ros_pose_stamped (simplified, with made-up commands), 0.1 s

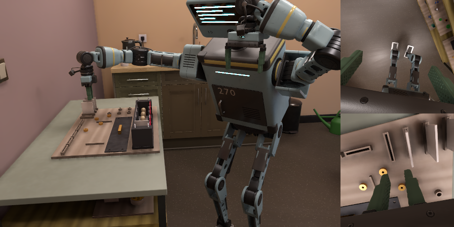R 484 -666 129, 0 1 -100, -73 -68 0, 25. L 401 161 353, 0 0 -100, 0 -100 0, 110. Base. Camera 1320 579 546, -72 -60 -34, -63 78 -3
right_pose: {position: {x: 0.4838, y: -0.6656, z: 0.1289}, orientation: {x: -0.916, y: 0.401, z: 0.003, w: 0.004}}
right_gripper: {position: 0.0247}
left_pose: {position: {x: 0.4008, y: 0.1611, z: 0.3533}, orientation: {x: 1.000, y: 0.000, z: 0.000, w: 0.001}}
left_gripper: {position: 0.1100}
base: {forward: 0.0000, left: 0.0000, turn_left: 0.000}

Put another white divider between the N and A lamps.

right_pose: {position: {x: 0.4808, y: -0.7019, z: 0.1239}, orientation: {x: -0.916, y: 0.400, z: 0.002, w: 0.001}}
left_pose: {position: {x: 0.4008, y: 0.1613, z: 0.3534}, orientation: {x: 1.000, y: 0.000, z: 0.000, w: 0.001}}
base: {forward: 0.0001, left: 0.0001, turn_left: 0.000}
